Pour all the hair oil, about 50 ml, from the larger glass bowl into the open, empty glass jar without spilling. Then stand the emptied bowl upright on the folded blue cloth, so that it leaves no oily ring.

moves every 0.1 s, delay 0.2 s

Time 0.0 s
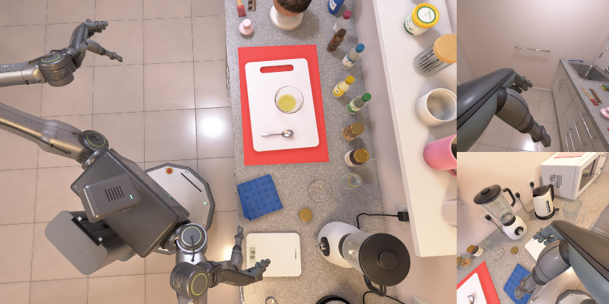C580 R518726217543567560559530425114t518487647i525624648m505625649r485625645l467623622e479707125 L396727390555576533543508410114t518513647i525376648m505376649r485375645l467377622e295690328

hold
Rt500498500i500503499m500501500
Rt500490496i500512494m500507496r500503498l500501499
Rt499480490i500520488m500512492r500512493l499507496
Rt501474483i500524482m500521485r500523485l498516488
Rt503478482i500520481m500520483r500524482l498521483
Rt502487488m500514488r500514487l498520482
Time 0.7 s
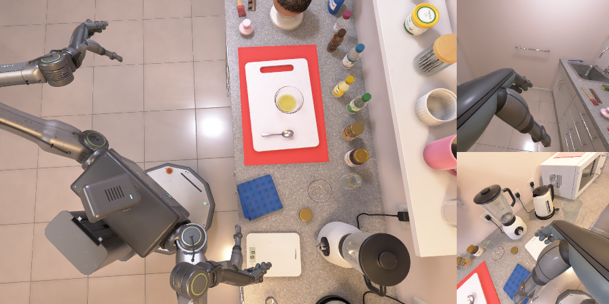C580 R518726217543567560559530425114t517473641i525638642m505633644r485632641l467624621e479707125 L396727390555576533543508410114t518513647i525376648m505376649r485375645l467377622e295690328

Rt498495494m500510491r500507493
Rt498499498i500502498r500505495
Rl499504495
R500499500t500500499 L500499500
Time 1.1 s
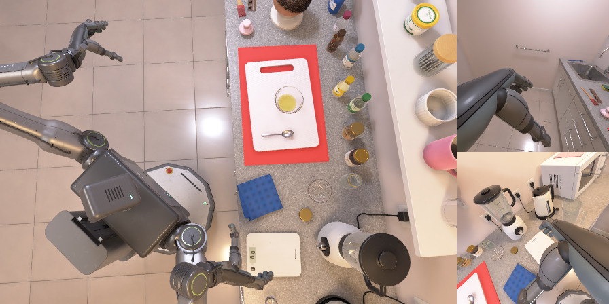C580 R518726217543567560559530425114t519457626i525653626m505651629r485651625l464646603e479707125 L396727390555576533543508410114t518513647i525376648m505376649r485375645l467377622e295690328

R500496500e500497500 L500496500e500496500
R500492500e500493500 L500492500e500492500
R500488499e501488500 L500487499e500488500
R500484499e501484500 L500483499e500484501
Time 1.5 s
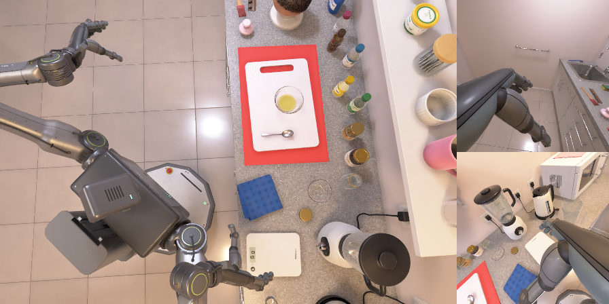C580 R518725217543567560559530425114t518457625i525654625m505654626r485655622l463650598e479706125 L396726390555576533543508410114t518513647i525376648m505376649r485375645l467377622e295690328

R500479499e501479500 L500479499e500479501
R500475500e499475500 L500475500e500475501
R499471500e498472500 L500471500e500473499
R499468500e495471501 L500468500e501471496
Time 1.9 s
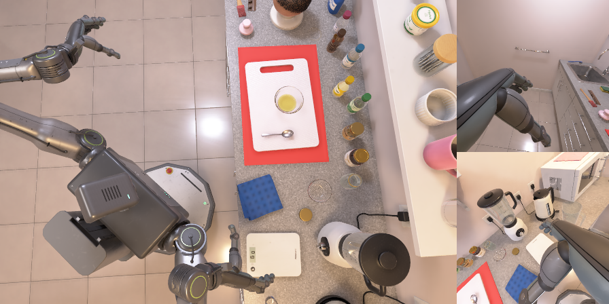C580 R518720216543567560559530425114t518457625i525654625m505654626r485655622l463650598e479702125 L396721390555576533543508410114t518513647i525376648m505376649r485375645l467377622e295685328

R499468500e496471501 L499468499e501471496
R500469499e498472500 L499469499e500472497
R500472500e500473500 L500472499e500473500
R500473500e501473500 L500473500e500473501
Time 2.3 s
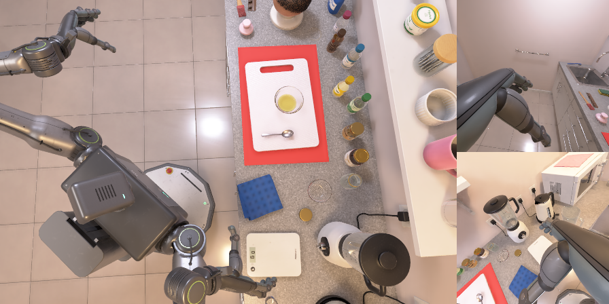C580 R518709217543567560559530425114t518457625i525654625m505654626r485655622l463650598e477692126 L396710390555576533543508410114t518513647i525376648m505376649r485375645l467377622e295675327

R500472500e500472500 L500472500e500472500
R500471500e500472500 L500471500e500472500
R500472499e501473500 L500472500e500473500
R500472499e500473500 L500472500e500473500
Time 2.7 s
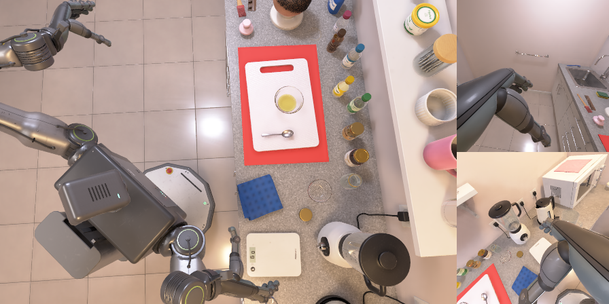C580 R518699217543567560559530425114t518457625i525654625m505654626r485655622l463650598e477683126 L396700390555576533543508410114t518513647i525376648m505376649r485375645l467377622e295666327

R500474500e501474500 L500473500e500474500
R500474500e500474500 L500474500e500474500
R500475500e500474500 L500474499e500474500
R500474500e501474500 L500474499e500474501
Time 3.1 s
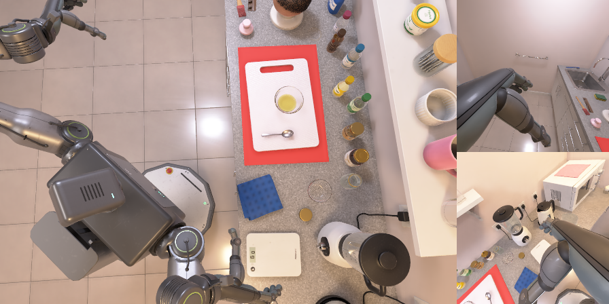C580 R518690217543567560559530425114t518457625i525654625m505654626r485655622l463650598e477673126 L396691390555576533543508410114t518513647i525376648m505376649r485375645l467377622e295657326

R500473499e500473500 L500472499e500473500
R500473499e500473500 L500473500e500473501
R500473499e500474500 L500473500e500474501
R500474500e500474500 L500474500e500474501
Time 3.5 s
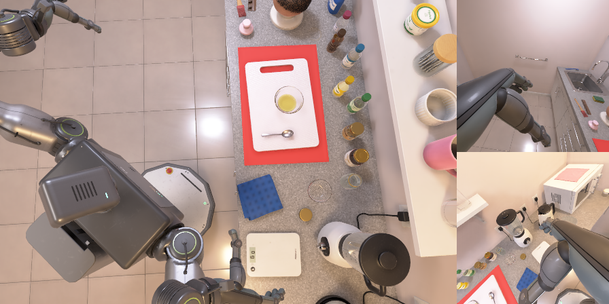C580 R518682217543567560559530425114t518457625i525654625m505654626r485655622l463650598e478665126 L396682390555576533543508410114t518513647i525376648m505376649r485375645l467377622e295648326

R500474500e500474500 L500474500e499475501
R500473500e499474500 L500473499e500474500
R499473500e499474500 L500473499e500474500
R499474499e500474500 L500473499e500474501
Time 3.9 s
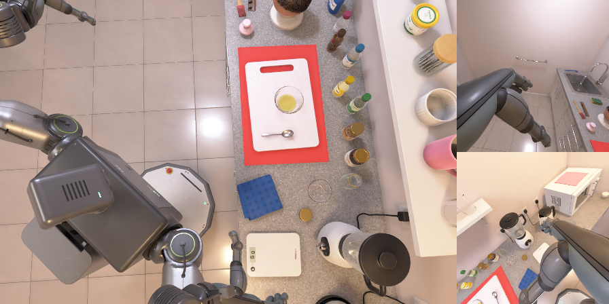C580 R518673217543567560559530425114t518457625i525654625m505654626r485655622l463650598e478656126 L396674390555576533543508410114t518513647i525376648m505376649r485375645l467377622e295639326

R500473499e500473500 L499473500e500473501
R500473499e500473500 L499473500e500473500
R500473500e501474500 L500474500e500474501
R500474500e501474500 L500474500e500474500
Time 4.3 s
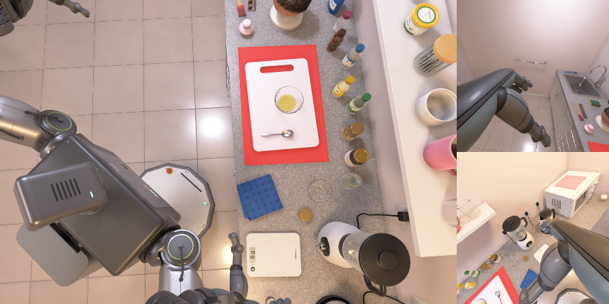C580 R518664216543567560559530425114t518457625i525654625m505654626r485655622l463650598e477647126 L396665390555576533543508410114t518513647i525376648m505376649r485375645l467377622e295630326

R500474500e500474500 L500474499e500474500
R500474500e500474500 L500474499e500474500
R500473500e500474500 L500473499e500474500
R500473499e500474500 L500473500e500474500
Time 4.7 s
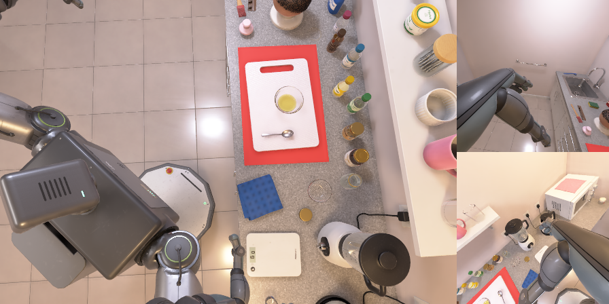C580 R518655217543567560559530425114t518457625i525654625m505654626r485655622l463650598e478638126 L396656390555576533543508410114t518513647i525376648m505376649r485375645l467377622e295622327

R500474499e500474500 L500473500e500474500
R500474499e500474500 L500473500e500474500
R500474500e500474500 L500473499e500474500
R500473500e500474500 L500473499e500474501
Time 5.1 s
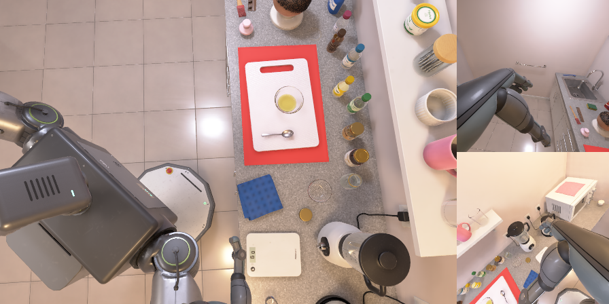C580 R518646217543567560559530425114t518457625i525654625m505654626r485655622l463650598e478629126 L396647390555576533543508410114t518513647i525376648m505376649r485375645l467377622e295613326

R499475500e501474500 L500475499e499475502
R499478499e504475499 L500478500e499476505
R499483499e505479499 L500483500e499480506
R500487500e504485499 L500487500e499485504
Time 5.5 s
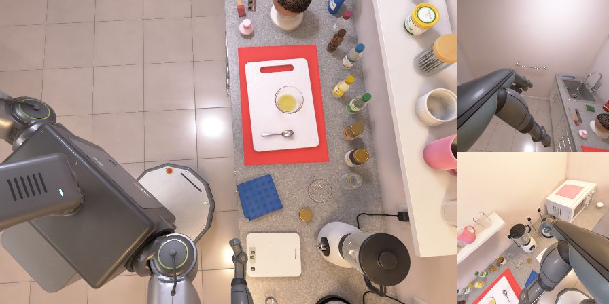C580 R518638217543567560559530425114t518457625i525654625m505654626r485655622l463650598e478620126 L396639390555576533543508410114t518513647i525376648m505376649r485375645l467377622e295604326

R500491500e502491500 L500492500e500491502
hold
hold
hold
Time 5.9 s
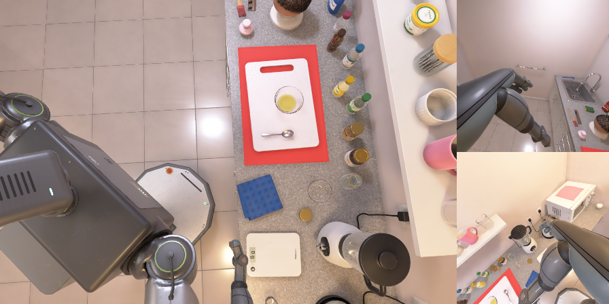C580 R518634217543567560559530425114t518457625i525654625m505654626r485655622l463650598e479615125 L396634390555576533543508410114t518513647i525376648m505376649r485375645l467377622e295598328

R502499503502501503500t500501501i500499501m500499501r500499501l500499501
R505499507504501507500
R511501516507502514500
R517504524511504521500
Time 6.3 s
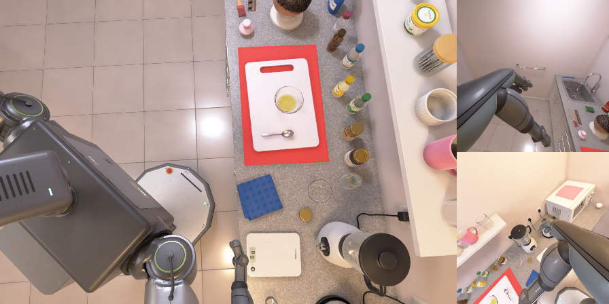C580 R518633217542567561559531425114t518457625i525654626m505654626r485655622l463649598e479614125 L396634390555576533543508410114t518513647i525376648m505376649r485375645l467377622e295598328

R522510533513507529500 L501499500
R524516538515510534500
R523522542514512537500
R521526543514514538500
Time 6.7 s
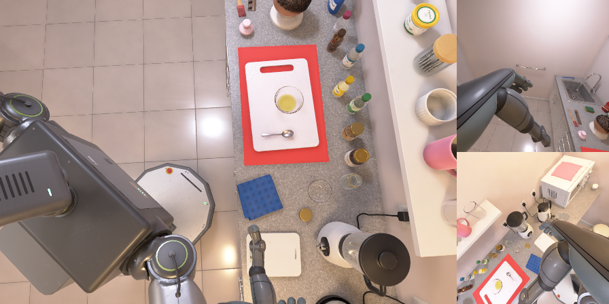C580 R523635226528568568543554428114t517457626i525653626m505654627r485654623l463649599e495612130 L396634390556576533543508410114t518513647i525376648m505376649r485375645l467377622e295598328

R519527544513515538500
R517526543512515537500
R513522536510513532500
R510517529508510525500
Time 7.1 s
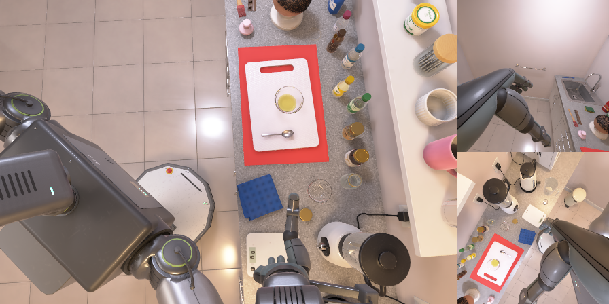C580 R530644241510564576502576435114t517457626i525653626m505654627r485654623l463649599e521617141 L396634390555576533543508410114t518513647i525376648m505376649r485375645l467377622e295598328

R507513523507508520500
R507512521506508518500e535533516
R508515525507509522500e545546522
R511519531507511527500e542551523
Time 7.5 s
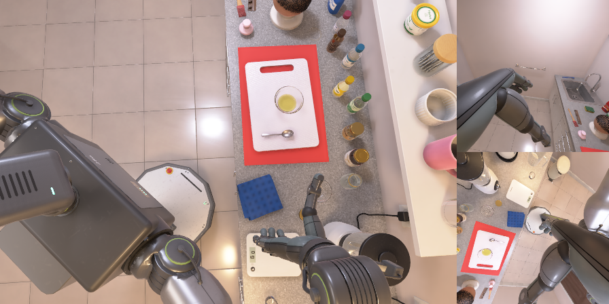C580 R534650252501558581470578444114t517457626i525653626m505653627r485654623l463649599e536625147 L396634390555576533543508410114t518513647i525376648m505376649r485375645l467377622e294598328

R515523537508513532500
R516525540509515536500
R517526542509516538500
R517526541509516538500
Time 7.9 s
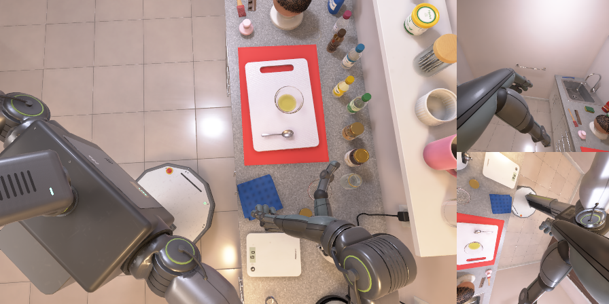C580 R537655261495552585444570455114t517457626i525653626m505654627r485654623l463649599e550641155 L396634390555576533543508410114t518513647i525376648m505376649r485375645l467377622e294598328

R517526540509516538500
R518526538510516538500
R520527537510516539500
R521527535510516539500
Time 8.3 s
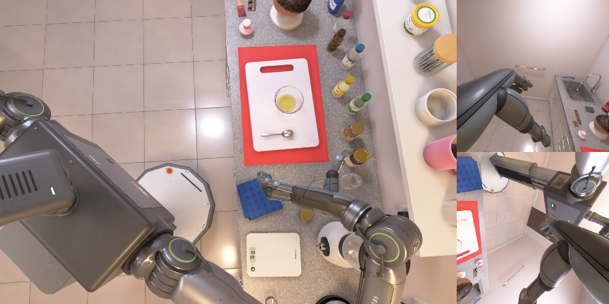C580 R544665277491538592410536477114t517457626i525653626m505653627r485654623l463649599e559663161 L396634390555576533543508410114t518513647i525376648m505376649r485375645l467377622e294598328

R522528533509516539500
R522528532509516539500
R523529530509516539500
R523529528510516539500
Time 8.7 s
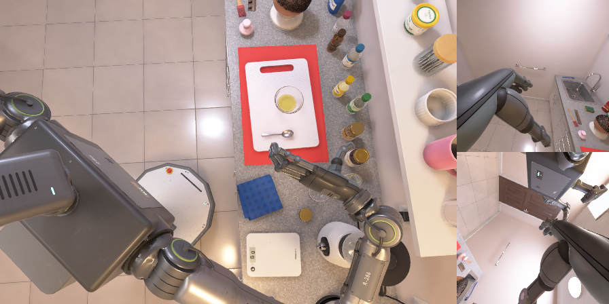C580 R552674289494524597400492496114t517457626i525653626m505653627r485654623l463649599e561688166 L396634390555576533543508410114t518513647i525376648m505376649r485375645l467377622e294598328

R524530526510516539500
R524530524510516539500
R525531523509516538500
R525532522509516538500
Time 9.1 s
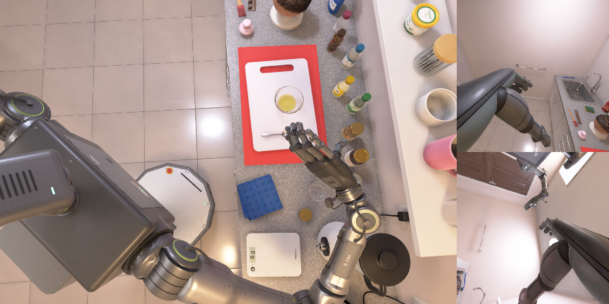C580 R559682298502514599412453509114t517457626i525653626m505653627r485654623l463649599e555714172 L396634390555576533543508410114t518513647i525376648m505376649r485375645l467377622e294598328

R525533521509516539500
R524534520509516539500
R523535519508516538500
R521534519507515536500
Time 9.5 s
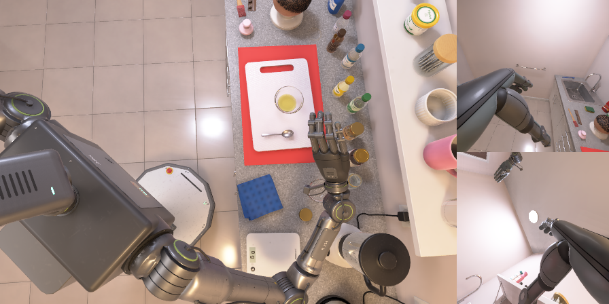C580 R570694307517507598450415515114t517457626i525653626m505653627r485654623l463649599e544737179 L396634390555576533543508410114t518513647i525376648m505376649r485375645l467377622e294598328

R518532517505513532500
R515529516504511528500
R512525514503509524500
R509523513502508522500
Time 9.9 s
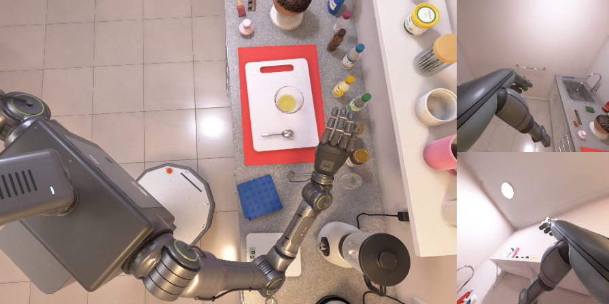C580 R578706313529509595491401512114t517457626i525653626m505653627r485654623l463649599e531755189 L396634390555576533543508410114t518513647i525376648m505376649r485375645l467377622e294598328

R507522512501507520500
R506522512500507520500
R506522513500506520500
R505522514500506520500
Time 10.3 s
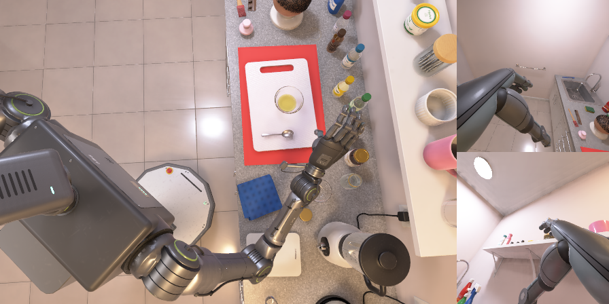C580 R581714317534514593515402509114t517457626i525653626m505653627r485654623l463649599e522763197 L396634390555576533543508410114t518513647i525376648m505376649r485375645l467377622e294598328

R503524515499505520500
R502527516498505521500
R499532519497505524500
R497538524496505528500
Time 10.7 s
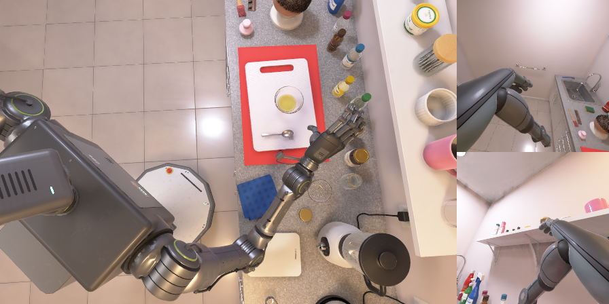C580 R583722322536522591538408507114t517457626i525653626m505653627r485654623l463649599e515767205 L396634390555576533543508410114t518513647i525376648m505376649r485375645l467377622e294598328

R492544530495505533500
R487550534493504537500
R480554537491504540500
R475557536490503541500
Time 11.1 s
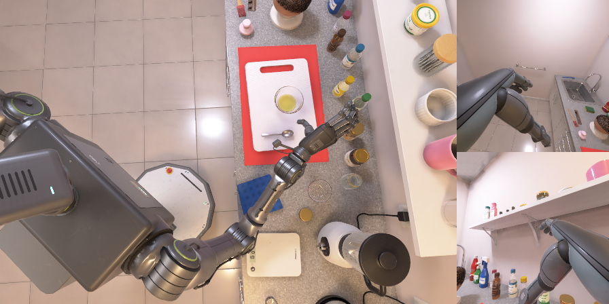C580 R583735330531536588566425507114t517457626i525653626m505654627r485654623l463649599e508771215 L396634390555576533543508410114t518513647i525376648m505376649r485375645l467377622e294598328

R470553533489503540500
R469547528489503536500
R472536521490502529500
R478525514492502521500
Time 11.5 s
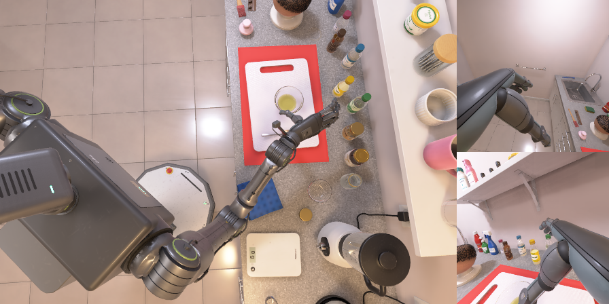C580 R573757344510557582595469510114t517458626i525653626m505653627r485654623l463649599e500773231 L396634391555576533543508410114t518513647i525376648m505376649r485375645l467377622e294598328

R486515508495501513500
hold
hold
hold
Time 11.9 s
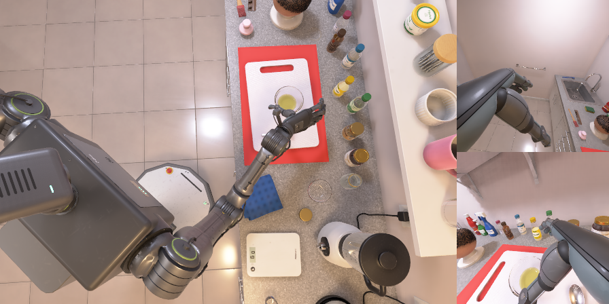C580 R566766349498564577599493509114t517458626i525653626m505653627r485654623l463649599e497772240 L396634391555576533543508410114t518513647i525376648m505376649r485375645l467377622e294598328

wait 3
R500499498
R500498497
hold
hold
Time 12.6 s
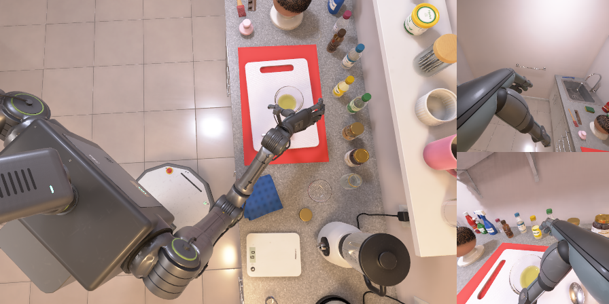C580 R565767349497564577599495509114t517458626i525653626m505653627r485654623l463649599e497771241 L396634391555576533543508410114t518513647i525376648m505376649r485375645l467377622e294598328

hold
hold
R499504502
R498509507
R496520515
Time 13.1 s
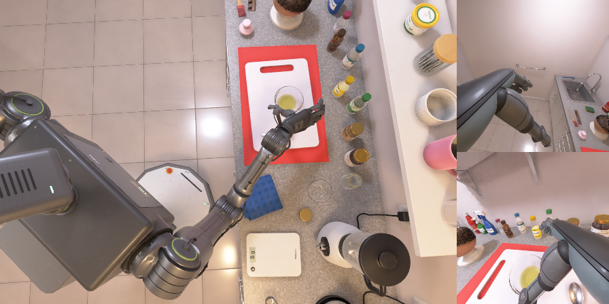C580 R565766349497564577599494509114t517458626i525653626m505653627r485654623l463649599e497772241 L396634391555576533543508410114t518513647i525376648m505376649r485375645l467377622e294598328

R494530523
R493539526
R493541526500500500500
R495538520
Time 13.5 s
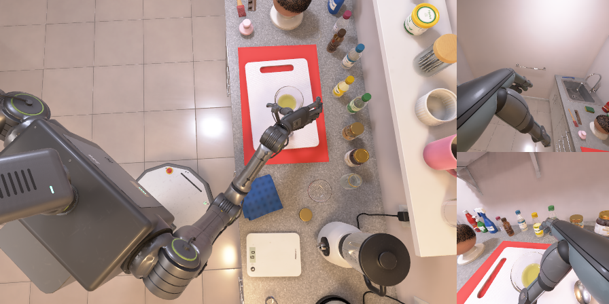C580 R565770352497564577599495509114t517458626i525653626m505653627r485654623l463649599e494771244 L396634390555576533543508410114t518513647i525376648m505376649r485375645l467377622e294598328

R497532513
R498524507
R499518504
R499511502
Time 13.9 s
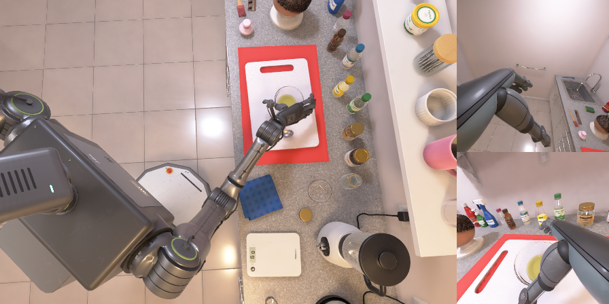C580 R563785362496564576599495510114t517458626i525653626m505653627r485654623l463649599e490771248 L396634391555576533543508410114t518513647i525376648m505376649r485375645l467377622e294598328

hold
hold
hold
hold
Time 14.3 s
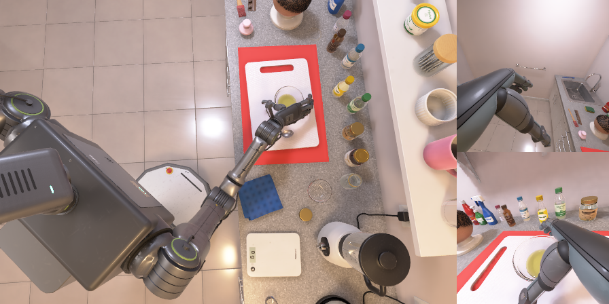C580 R562790363496564576599495509114t517458626i525653626m505653627r485654623l463649599e490771249 L396634390555576533543508410114t518513647i525376648m505376649r485375645l467377622e294598328

R499499498t500502501i500498502m500498502r500498502
Rt500505504i500495505m500495505r500495505l501497504
R498499498t500508508i500492508m500492508r500492508l502494507
Rt500511509i500490509m500490509r500490509l503492510
Rt500512509i500489509m500489509r500489509l502491509
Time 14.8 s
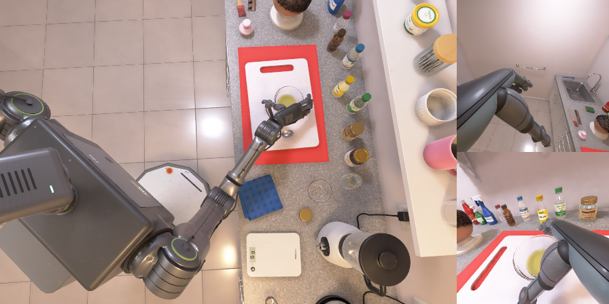C580 R562790363496564576599495509114t517460628i525650630m505650630r485651626l464647601e489771249 L396634391555576533543508410114t518513647i525376648m505376649r485375645l467377622e294598328

Rt501510507i500488509m500489509r500488509l501492508
Ri500488508m500489508r500488508l501491508
Rt500504502i500488507m500488507r500489507l501491508
Rt500502501i500501499m500488506r500489506l500490508
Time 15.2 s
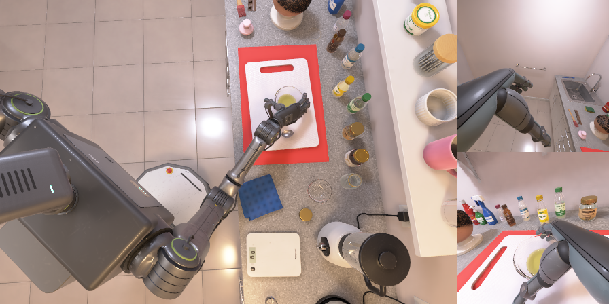C580 R562790363496564576599495509114t518474639i525637641m505637642r485638637l466637612e489771249 L396634391555576533543508410114t518513647i525376648m505376649r485375645l467377622e294598328

Rt500502501m500488504r500489504l500490507
Rt500505503m500489502r500489502l500491506
Rt500508504m500489500r500490501l500491505
Rt500510505m500501500r500490500l500492504
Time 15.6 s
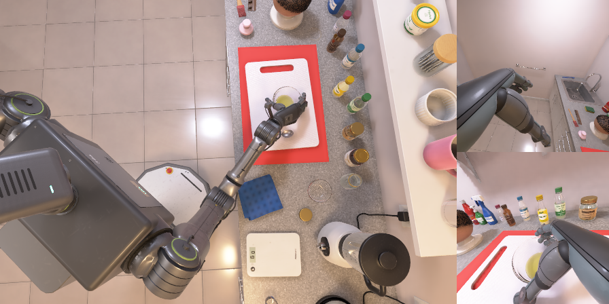C580 R562790363497564576599495509114t518478642i525636642m505623649r485623644l466624622e489771249 L396634391555576533543508410114t518513647i525376648m505376649r485375645l467377622e294598328

Rt500509504r500495500
Rt500513503i499491504m500494501r500506500l500503498
Rt500528504i499483506m500484501
Rt500540502i499477506m501479500r501502501
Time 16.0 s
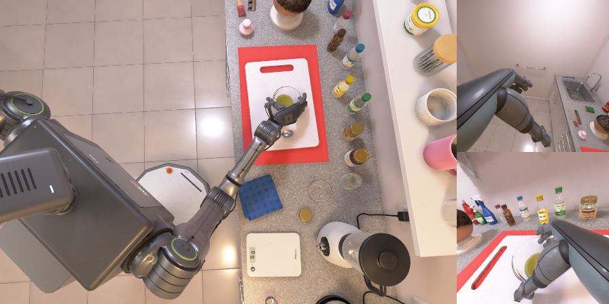C580 R562790363496564576599495509114t518483645i525637641m505622649r485616644l467616626e489771249 L396634391555576533543508410114t518513647i525376648m505376649r485375645l467377622e294598328

Rm501478500r500497501
Rt499541504i499474508m501470499r500494501l500499501
Rt498539504i499473508l501496503
Rt497540504i499472508m502469499r501495501l501495503
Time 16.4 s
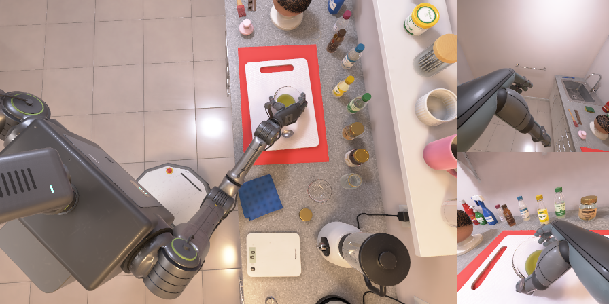C580 R562790363497564576599495509114t520496647i525631643m504623648r485621645l466620623e489771249 L396634391555576533543508410114t518513647i525376648m505376649r485375645l467377622e294598328

hold
Rt497547504i498475506
hold
hold
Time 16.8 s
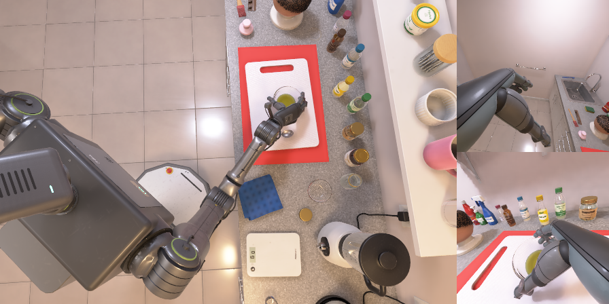C580 R562790363497564577599494509114t520487647i527629646m503622649r485619645l467615626e489771249 L396634391555576533543508410114t518513647i525376648m505376649r485375645l467377622e294598328

Rt496546504
hold
Ri496476505m503470499
hold
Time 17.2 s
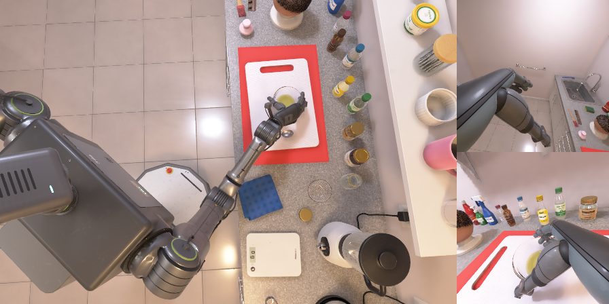C580 R562790363497564577599494509114t519488647i527629646m503622649r485619645l467615626e489771249 L396634391555576533543508410114t518513647i525376648m505376649r485375645l467377622e294598328

hold
R501497498501500501500
R501493497502500502500
R504486494503500502500t496545504i495477505m504470499
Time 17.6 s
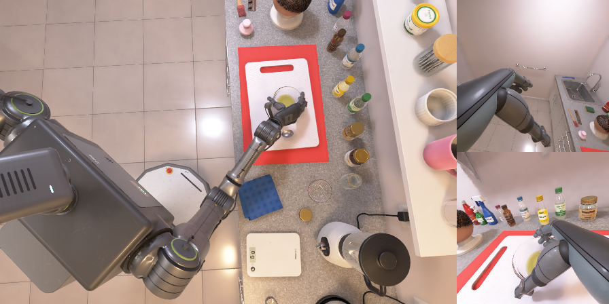C580 R562790363497564577599494509114t519487647i527629646m503622649r485619645l467615626e489771249 L396634391555576533543508410114t518513647i525376648m505376649r485375645l467377622e294598328

R507477490503501502500
R514470481503502501500
R521467472502504500500
R529468463501505500500
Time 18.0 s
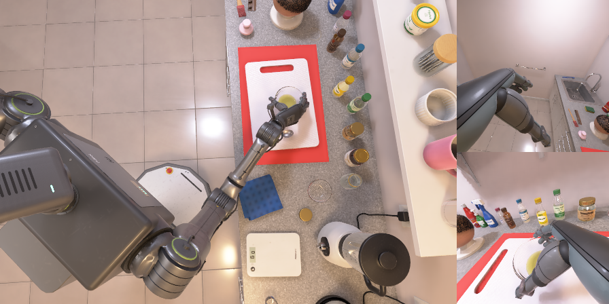C580 R563787362495562578600496509114t517488647i527629646m503622649r485619645l467615626e490771247 L396634391555576533543508410114t518513647i525376648m505376649r485375645l467377622e294598328

R534469458500507500500
R538472455500508500500
R539474453500509500500t498544504i494478505m504469499r502495501
R539476452500510499500
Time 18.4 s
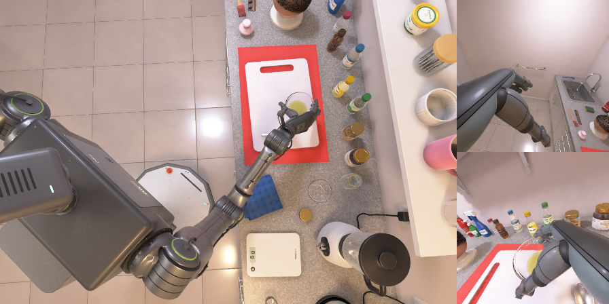C580 R573775349501561579600497502114t517488647i527629646m503622649r485619645l467615626e497772240 L396634391555576533543508410114t518513647i525376648m505376649r485375645l467377622e294598328

R538477451500510499500
R538479450500510500500
R538480449500510500500
R538481449500510500500
